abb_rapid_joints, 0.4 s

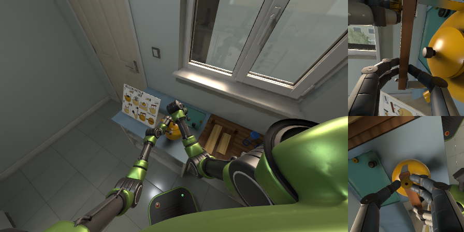R joints -6 14 96 -38 -94 -118, 571 -235 203, -1 0 -100, -43 90 0, 18, tips 0 -19 145, 12 16 147, -12 16 146. L joints -28 17 67 21 -44 -31, 642 -168 171, 65 -75 -12, -8 9 -99, 11, tips 0 9 142, 12 -19 147, -12 -19 147. Torso joints 732. Base. Head -18 52. Camera 103 -23 950, 58 -19 -79, -31 -95 0
T_ROB_R: MoveAbsJ [-6.2,14.4,96.5,-37.7,-94.4,-118.1], vmax, fine, tool0;
T_ROB_R: g_MoveTo 17.9;
T_ROB_R: Set_thumb [0.0,-18.8,145.2];
T_ROB_R: Set_index [11.5,16.5,146.6];
T_ROB_R: Set_middle [-11.5,15.9,146.3];
T_ROB_L: MoveAbsJ [-28.3,16.6,66.6,20.6,-43.8,-30.8], vmax, fine, tool0;
T_ROB_L: g_MoveTo 10.9;
T_ROB_L: Set_thumb [0.0,8.8,142.0];
T_ROB_L: Set_index [11.5,-19.2,147.0];
T_ROB_L: Set_middle [-11.5,-19.2,147.0];
Set_torso [731.9];
Set_base [0.0,0.0,0.0];
Set_head [-18.1,52.5];

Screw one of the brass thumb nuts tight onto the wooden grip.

T_ROB_R: MoveAbsJ [-3.1,9.9,102.6,-21.8,-78.5,-148.6], vmax, fine, tool0;
T_ROB_R: g_MoveTo 2.1;
T_ROB_R: Set_thumb [0.0,-12.0,142.1];
T_ROB_R: Set_index [11.5,11.2,144.4];
T_ROB_R: Set_middle [-11.5,10.2,144.4];
T_ROB_L: MoveAbsJ [-28.3,16.9,65.5,20.4,-44.1,-30.8], vmax, fine, tool0;
T_ROB_L: g_MoveTo 0.0;
T_ROB_L: Set_thumb [0.0,-0.9,137.1];
T_ROB_L: Set_index [11.5,-0.2,140.0];
T_ROB_L: Set_middle [-11.5,-0.2,140.0];
Set_base [0.0,-0.1,0.0];
